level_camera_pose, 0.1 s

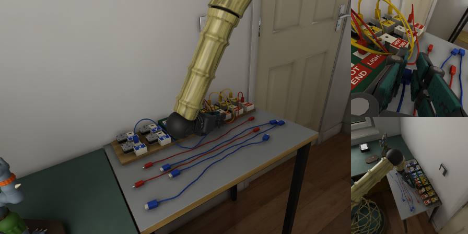R 122 394 712, 62 35 70, 73 4 -68, 16. Base. Camera 1174, -5 46 89, 99 11 0
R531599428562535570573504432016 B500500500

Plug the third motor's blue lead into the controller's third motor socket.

R528596427568543559563507422000
